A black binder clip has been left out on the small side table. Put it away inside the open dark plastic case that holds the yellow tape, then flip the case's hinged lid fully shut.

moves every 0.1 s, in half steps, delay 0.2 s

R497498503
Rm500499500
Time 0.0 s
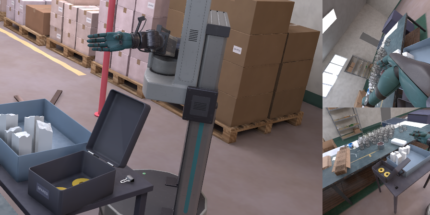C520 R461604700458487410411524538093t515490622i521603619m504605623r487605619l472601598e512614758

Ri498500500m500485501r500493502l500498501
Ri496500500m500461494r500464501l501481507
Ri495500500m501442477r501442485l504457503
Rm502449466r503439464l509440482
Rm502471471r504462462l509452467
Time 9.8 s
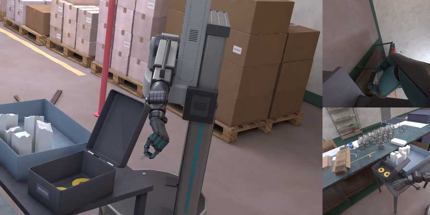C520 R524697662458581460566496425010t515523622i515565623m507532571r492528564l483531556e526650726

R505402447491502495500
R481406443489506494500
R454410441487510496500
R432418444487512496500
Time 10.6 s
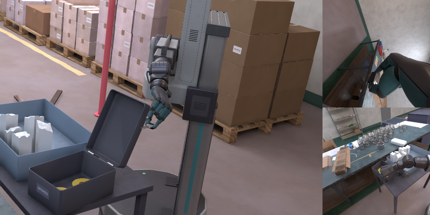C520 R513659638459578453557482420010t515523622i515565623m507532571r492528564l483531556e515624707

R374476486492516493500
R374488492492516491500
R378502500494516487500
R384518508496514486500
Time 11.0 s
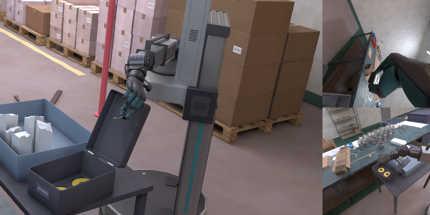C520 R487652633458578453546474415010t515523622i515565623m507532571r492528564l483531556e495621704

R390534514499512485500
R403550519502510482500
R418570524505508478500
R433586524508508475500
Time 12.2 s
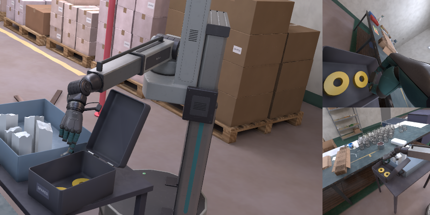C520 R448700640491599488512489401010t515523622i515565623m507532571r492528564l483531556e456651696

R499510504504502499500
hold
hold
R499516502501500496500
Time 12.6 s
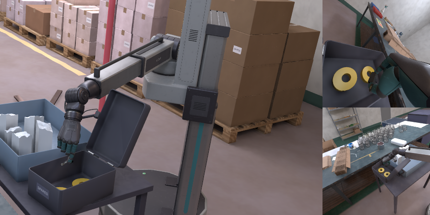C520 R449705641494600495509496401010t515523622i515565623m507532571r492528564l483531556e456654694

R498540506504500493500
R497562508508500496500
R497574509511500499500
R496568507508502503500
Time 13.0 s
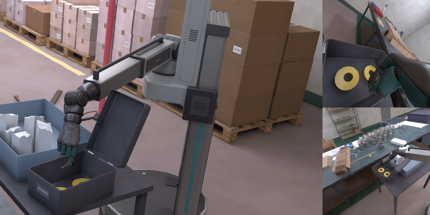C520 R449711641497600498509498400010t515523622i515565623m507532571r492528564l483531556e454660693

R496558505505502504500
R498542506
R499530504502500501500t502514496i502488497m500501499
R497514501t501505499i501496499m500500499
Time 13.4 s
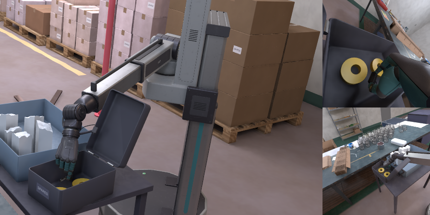C520 R448726643495600503508504400010t515523622i515565623m507532571r492528564l483531556e455671692

Rt500499500i500501500m500500501r500500501
Rm500499501r500500501
Ri500501500r500500499
Rt500500499i500501500r500500499
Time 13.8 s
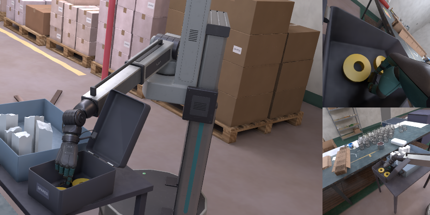C520 R448729643495600504508504400013t515521622i516566623m507532571r492528565l483531556e455672691

Rt500498500i500503500
Rt500494500i500509500m500501503r500500503l500500503
Rt500494500i500510500m500502506r500500505l500500505
Rt500497500m500501506r499502508l500501510
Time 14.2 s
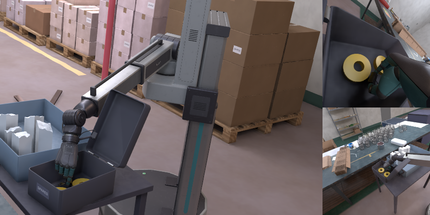C520 R448729643495600504508504400015t515520622i516568623m507531571r492528565l483531557e455672691

Rt500501500i500502500m500503510r499501506l500500506
hold
Rt500502500m500502506r500501503l500500504
Rl500500504
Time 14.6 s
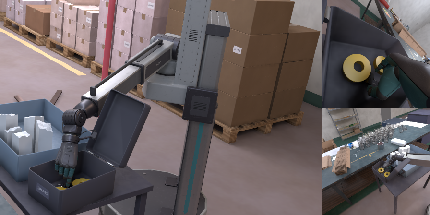C520 R448729643495600504508504400024t515517622i516577623m507534581r492529573l483531565e455672691

Rt500501500m499501503r500501502
R499496502r500501502l500501502
R499480504l500501502
R499464504498502499500m500501501
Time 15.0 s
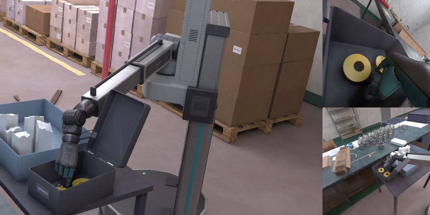C520 R448729643495600504508504400023t515518622i516576623m506536586r492530577l482531568e455672691

R502452501493504496500i499500500l500501502
R508444496487508487500
R509444499481512481500
R508442503478518476500
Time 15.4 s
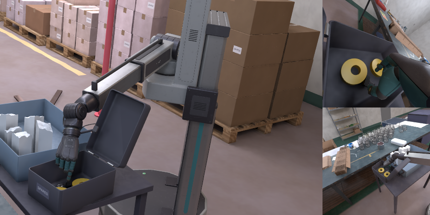C520 R449719642499600499505499400024t515518622i515577623m506536587r492531578l482532570e455665694

R506442506478522472500
R507442511477526469500t500498500i500502500
R504444518477528469500t500494500i500506500
R500444525479532468500t500491500i500509500
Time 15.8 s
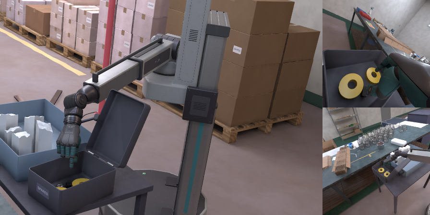C520 R452706643517597481487483402024t515518622i515577623m506536587r492531578l482532570e454660703

R498444533482534467500t500492500i500508499
R496444539483536467500
R493446548487538470500
R489450558492540472500
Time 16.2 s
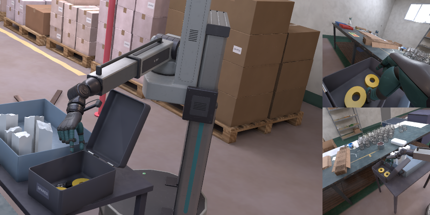C520 R452694648532586461457477413037t515509622i515586623m506537587r492531578l482532570e457655716

R488456568498540474500
R488460576501538477500
R488464589504536480500
R490472600508536484500
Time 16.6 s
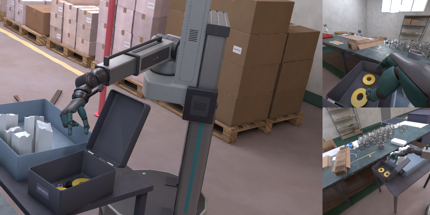C520 R450684662535578449430486430038t515509622i515587623m506537587r492531578l482532570e462648731

R502480608511534485500
R516488611513528485500
R541494606515520486500
R564492595515514488500
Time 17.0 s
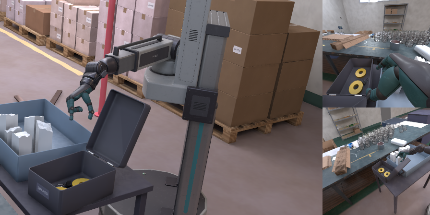C520 R451679685531578446413500450038t515509622i515587623m506537587r492531578l482532570e470642750

R580478564509508490500
R584462534505504491500
R568448510504502493500
R551442498501500496500
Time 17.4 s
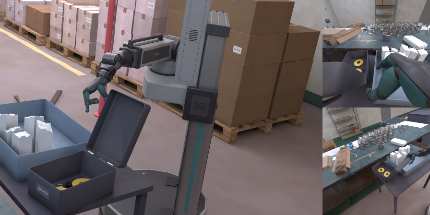C520 R467674699533579448410509458038t515508622i515587623m506537587r492531578l482532570e485635763

R534452494
R520466496
R511480499
hold
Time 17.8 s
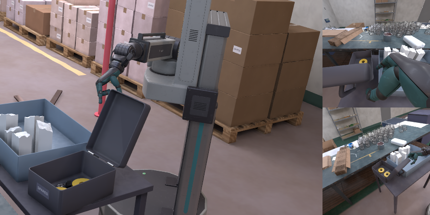C520 R475664698533579448410511458038t515508622i515587623m506537587r492531578l482532570e492627762

hold
hold
R498496499500494500500
R497494497500490500500
R496492494500488500500
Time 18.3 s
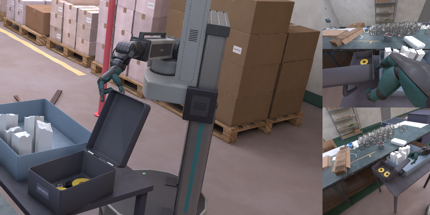C520 R476663698534579449410511457038t515508622i515587623m506537587r492531578l482532570e492626762

R496492492500488500500
R496490492500486500500
R493490489497486501500
R487488483496486501500
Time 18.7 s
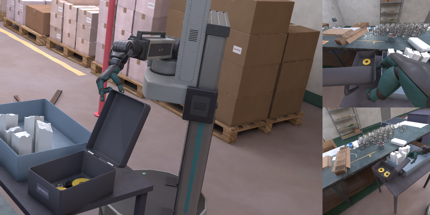C520 R476662696538579452414511449038t515508622i515587623m506537587r492531578l482532570e488624760

R479484474494484500500
R467478460488480498500
R457476444485478495500
R443476431486480491500
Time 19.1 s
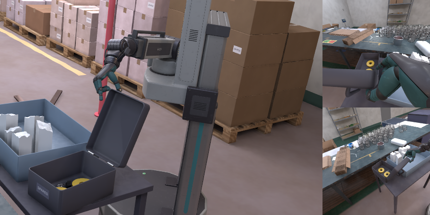C520 R473659691544577454421508439039t515508622i515587623m506537587r492531578l482532570e480623755

R433478423488484485500
R432486425491492476500
R433496429494498468500
R434512432497504463500
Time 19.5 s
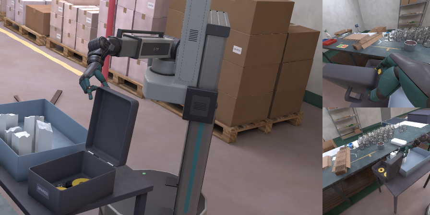C520 R461654675557569455432509428039t515508622i515587623m506537587r492531578l482532570e460623740

R435524434502508461500
R442528441505510460500
R447532449505510460500
R456532456505512460500
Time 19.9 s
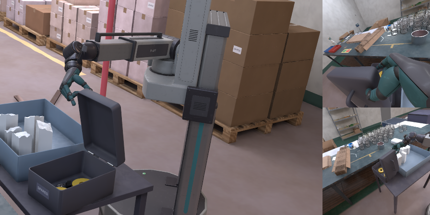C520 R448656660573550453435528430039t515508622i515587623m506537587r492531578l482532570e441629724

R459536459507514460500
R465536465508516463500
R468538470508518463500
R473540474510520463500
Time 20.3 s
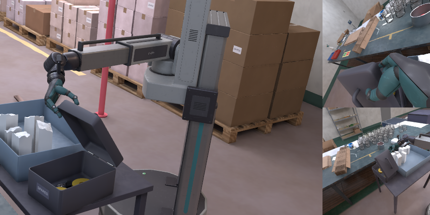C520 R439664649580529448441551437039t515508622i515587622m506537587r492531578l482532570e429639715

R477542475512520464500
R480542479513522466500
R482542484514524469500
R487542487516524470500
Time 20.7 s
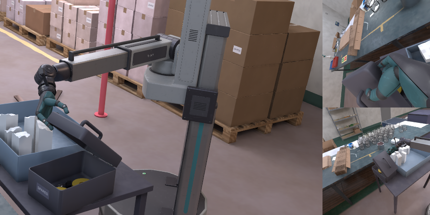C520 R433672642578512438450571451039t515508622i515587622m506537587r492531578l482532570e424649710

R492546491520524473500
R496548494524524478500i500499500
R498546499527524482500
R501542503528520486500i500498500
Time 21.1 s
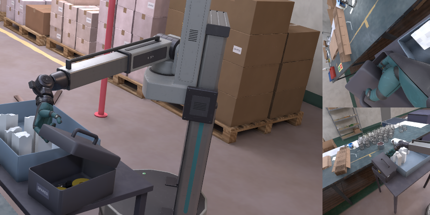C520 R431682639567505426460587470039t515508622i515588622m506537587r492531578l482532570e426655707

R505538504528516492500
R506532506526514498500
R506528508523512499500
R506524508521508501500i500497501
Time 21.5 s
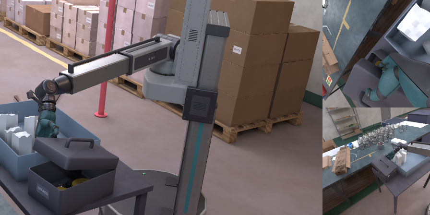C520 R431692639556516419465594495039t515508622i515588622m506537587r492531578l482532570e430656704

R504522506520506504500
R504516506515506505500
R503510505513506506500
R500506506512506508500i500496500
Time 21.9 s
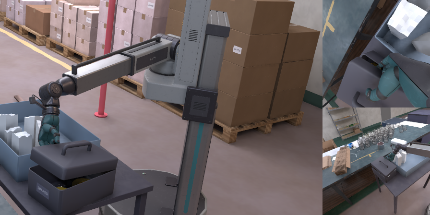C520 R432698640551530419463592511039t515508622i515588622m506537587r492531578l482532570e433656701

R498504506510506508500
R496502505508506507500
R496502505508506509500
R497502508510506509500i499499500
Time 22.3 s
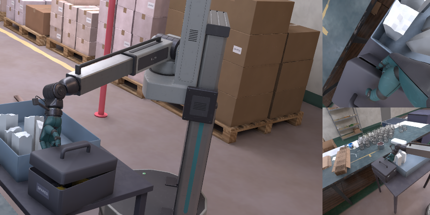C520 R432701641545539420459589520038t515508622i516586622m506537587r492531578l482532570e437654699

R497502508510504508500
R496500505510504508500i499500500
R496502505510504509500i500502500
R496502505510504509500
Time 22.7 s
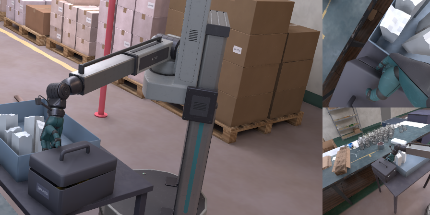C520 R431702642539547421455585528037t515508622i515585622m506537587r492531578l482532570e440653698

R498502506508504509500
R498502506508506509500
R496502505508506507500
R496500505508504507500
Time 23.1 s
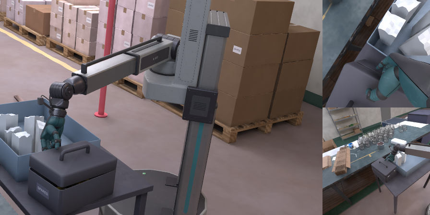C520 R431702643533555423450579535039t515508622i515587622m506537587r492531578l482532570e444652696

R496500505508504509500
R496500505508504509500
R496502505508504507500
R497502503506504506500
